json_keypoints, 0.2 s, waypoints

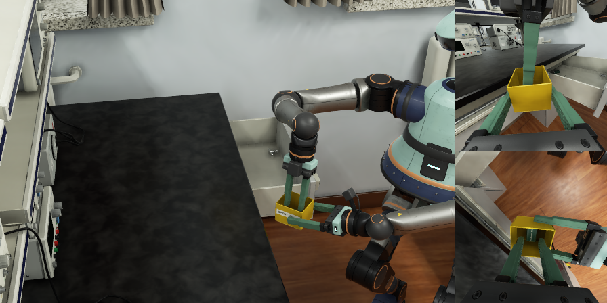R 518 -244 231, 17 1 -98, -6 100 1, 31. L 514 -230 204, 5 -98 -21, -100 -5 -1, 70. Camera 1763 427 1306, -68 -49 -54, -58 81 0
{"right": {"points": [497.2, -246.2, 349.5, 519.5, -269.8, 231.2, 516.6, -219.1, 231.5]}, "left": {"points": [507.8, -113.2, 229.3, 469.4, -232.7, 203.5, 559.1, -227.9, 204.1]}}

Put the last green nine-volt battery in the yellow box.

{"right": {"points": [458.4, -291.5, 405.7, 491.8, -301.0, 288.1, 490.8, -250.7, 294.7]}, "left": {"points": [507.1, -113.9, 229.9, 471.0, -233.5, 203.9, 557.9, -228.3, 204.9]}}
